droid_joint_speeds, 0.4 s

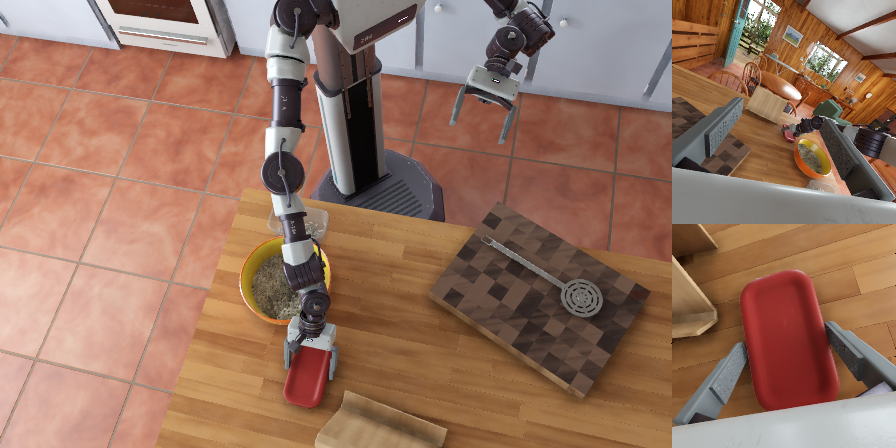R joints 58 38 -80 28 -33 -20 -64, 646 -572 25, 39 -40 -83, -71 -71 0, 104. L joints 29 29 -18 138 -50 -31 -91, 502 4 429, 63 -78 -7, -74 -62 25, 104. Torso joints 933. Camera 1129 -602 1679, -43 16 -89, 51 85 -9

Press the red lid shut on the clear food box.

[0.00, 0.03, 0.00, 0.05, -0.01, -0.02, 0.02, 0.00, 0.00, 0.00, 0.00, 0.00, 0.00, 0.00, 0.00, 0.00, 0.000]
